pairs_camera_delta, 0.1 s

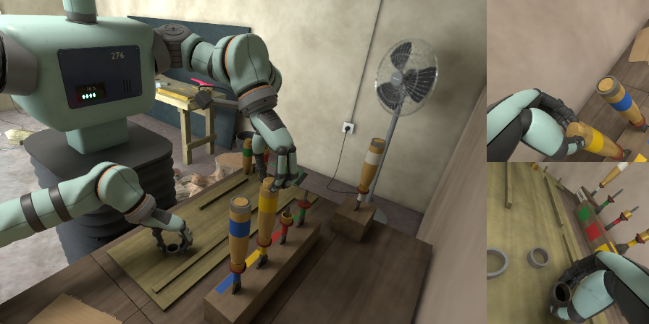R -160 194 624, -4 88 47, 100 3 4, 25, tips 13 20 104, 20 57 106, 5 58 105. L 45 31 450, -2 89 45, -65 -36 67, 16, tips 13 -24 104, 21 -52 105, 5 -52 104. Base. Camera 491, 5 -87 -48

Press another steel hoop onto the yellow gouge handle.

R: position x=+2 y=-8 z=-7 rotation rx=+0.1 ry=+0.0 rz=+0.1 grip=-14 thumb thumb_x=+1 thumb_y=+12 thumb_z=-3 index index_x=-1 index_y=-7 index_z=-2 middle middle_x=+0 middle_y=-5 middle_z=-2 | L: position x=+1 y=+9 z=+4 rotation rx=+1.0 ry=-0.2 rz=+0.5 grip=-15 thumb thumb_x=+0 thumb_y=-7 thumb_z=-1 index index_x=+0 index_y=+4 index_z=-1 middle middle_x=+0 middle_y=+3 middle_z=-1
